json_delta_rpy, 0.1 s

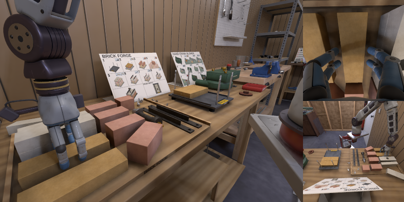R 790 80 866, 1 0 -100, 87 -50 0, 68, tips 18 -42 146, 18 42 147, -18 42 147, -18 -42 146. Base. Camera 501 288 1096, 30 -89 -34, -95 -32 -1

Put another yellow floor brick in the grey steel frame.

{"arm": {"grip": 0.45, "thumb": {"thumb_x": 0.0, "thumb_y": 3.7, "thumb_z": 0.0}, "index": {"index_x": 0.0, "index_y": -3.1, "index_z": 0.0}, "middle": {"middle_x": 0.0, "middle_y": -3.6, "middle_z": 0.0}, "ring": {"ring_x": 0.0, "ring_y": 3.6, "ring_z": 0.0}}}
